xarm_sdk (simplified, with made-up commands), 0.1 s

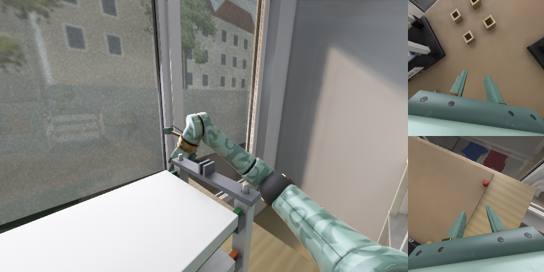R 675 -286 109, 40 31 -86, 64 -76 3, 45. L 462 273 130, 42 0 -91, -64 -70 -30, 40. Base. Head -41 15. Camera 229 -61 380, 73 -63 -26, -65 -76 0
right.set_servo_cartesian([674.9, -286.0, 109.0, 178.0, -30.2, 41.2])
right.set_gripper_position(351)
left.set_servo_cartesian([461.9, 273.2, 130.0, -161.5, -17.0, -48.2])
left.set_gripper_position(306)
base.move(0.0, 0.0, 0.0)
head.move(-40.6, 15.0)

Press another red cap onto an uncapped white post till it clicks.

right.set_servo_cartesian([728.4, -273.9, 104.0, 179.1, -33.2, 43.1])
left.set_servo_cartesian([461.7, 273.3, 130.1, -161.6, -17.0, -48.2])
head.move(-40.5, 15.1)
